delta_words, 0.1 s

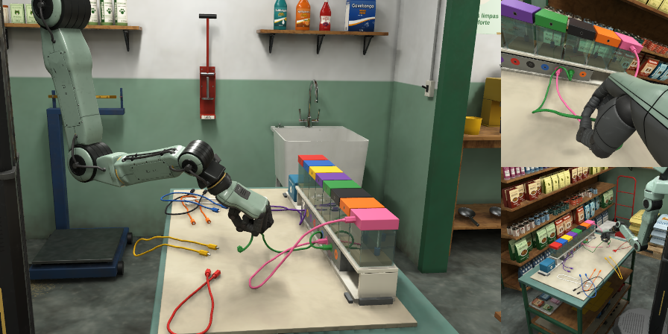R 16 483 1224, 8 95 29, 97 -1 -26, 0, tips 22 49 127, 25 61 130, 8 54 76, -14 52 67. Base. Camera 595, 0 24 97, 100 -2 0

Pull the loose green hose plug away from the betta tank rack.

R left 39 down 11 away 9 tipaway 1 cw 14 open 1t505526483i506476482m500500500r500500500 B500500500
